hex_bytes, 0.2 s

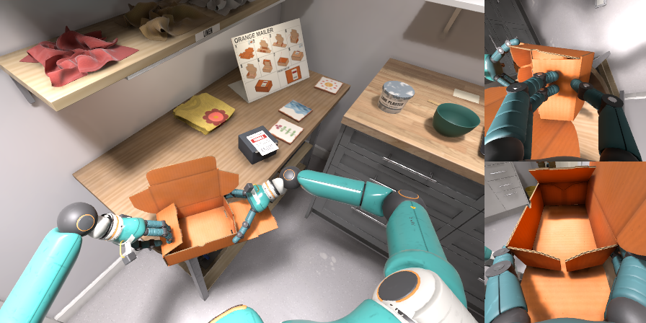R -38 731 404, -84 45 -31, -35 -1 94, 126, tips 0 -85 140, 12 78 144, -12 74 145. L -211 684 303, 52 84 19, -79 55 -27, 17, tips 0 17 145, 12 -18 147, -12 -17 146. Base. Camera 1582, 1 76 65, 100 -2 0

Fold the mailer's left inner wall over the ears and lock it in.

8008008008008008000008007917C28008447E480087A7D87FE88084C8B6806805DAA800800800800800800800800800800800800
